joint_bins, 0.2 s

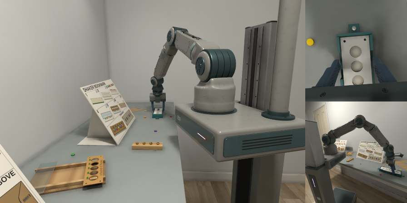R joints 89 63 8 77 -33 26 -131, 109 -672 32, -9 -30 -95, -96 28 0, 64. Torso joints 616. Base. Camera 425 633 362, -20 -96 -20, -98 21 -3

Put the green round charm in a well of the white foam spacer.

128 127 128 129 128 128 128 163 128 128 128 128
